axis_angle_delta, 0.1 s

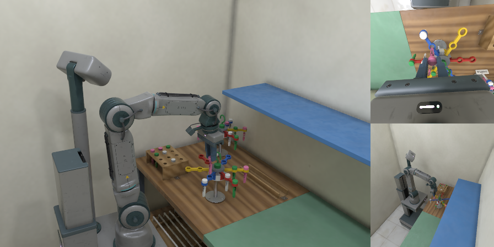R 399 15 244, 12 1 -99, -10 100 0, 21. Base. Camera -287 -1035 934, 43 81 -40, 89 -46 3

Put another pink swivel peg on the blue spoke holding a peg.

position: 0.0 0.0 -0.4; gripper: 0.0
base: 0.0 0.0 0.0
